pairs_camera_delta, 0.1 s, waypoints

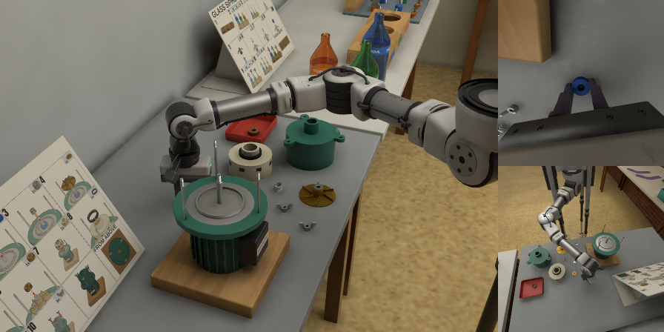R -144 85 1338, 1 82 57, -100 -2 4, 30. Base. Camera 845, -1 -82 -57

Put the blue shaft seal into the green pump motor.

position x=+0 y=-12 z=-8 rotation rx=+0.0 ry=+0.0 rz=+0.1 grip=-4 | base forward=+0 left=+0 turn_left=+0.0
